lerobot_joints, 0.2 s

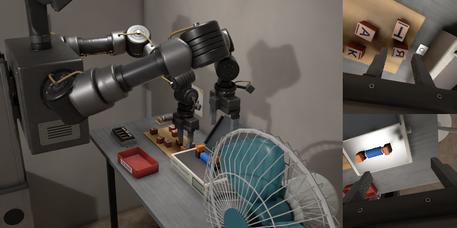R joints 120 31 -121 97 -72 23 153, 550 -272 244, 0 0 -100, 0 -100 0, 110. L joints 97 -8 -125 70 -57 18 4, 563 6 53, 0 0 -100, 22 -98 0, 46. Torso joints 736. Camera -129 -1255 816, 41 82 -40, 90 -44 0
{"right_j1.pos": 119.8, "right_j2.pos": 30.5, "right_j3.pos": -121.0, "right_j4.pos": 97.0, "right_j5.pos": -72.2, "right_j6.pos": 23.4, "right_j7.pos": 153.2, "right_grip.pos": 100, "left_j1.pos": 96.6, "left_j2.pos": -7.7, "left_j3.pos": -125.5, "left_j4.pos": 70.2, "left_j5.pos": -57.2, "left_j6.pos": 17.8, "left_j7.pos": 3.9, "left_grip.pos": 41, "t1.pos": 735.8}

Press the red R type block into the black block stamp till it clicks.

{"right_j1.pos": 119.6, "right_j2.pos": 30.6, "right_j3.pos": -121.0, "right_j4.pos": 97.2, "right_j5.pos": -72.1, "right_j6.pos": 23.2, "right_j7.pos": 153.3, "right_grip.pos": 100, "left_j1.pos": 93.8, "left_j2.pos": -8.1, "left_j3.pos": -125.6, "left_j4.pos": 68.0, "left_j5.pos": -57.1, "left_j6.pos": 16.2, "left_j7.pos": 2.6, "left_grip.pos": 41, "t1.pos": 738.3}
